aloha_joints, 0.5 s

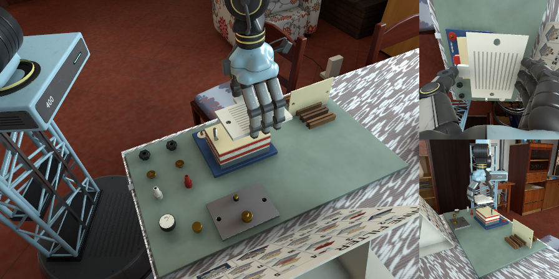R joints -5 31 -12 111 9 38 53, 673 -54 228, 2 -1 -100, 41 -91 1, 131, tips 0 -79 176, 30 74 178, 0 74 178, -30 74 178. Torso joints 548. Base. Camera 630 -607 709, -9 68 -73, 100 3 -9
[-0.083, 0.536, -0.209, 1.938, 0.161, 0.666, 0.930, 0.86, 0.000, -0.079, 0.176, 0.030, 0.074, 0.178, 0.000, 0.074, 0.178, -0.030, 0.074, 0.178, 0.548, 0.000, 0.000, 0.000]

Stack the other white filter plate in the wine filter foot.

[-0.150, 0.458, -0.211, 2.105, 0.155, 0.587, 0.984, 0.76, 0.000, -0.065, 0.178, 0.030, 0.067, 0.179, 0.000, 0.067, 0.179, -0.030, 0.067, 0.179, 0.548, 0.000, 0.000, 0.000]
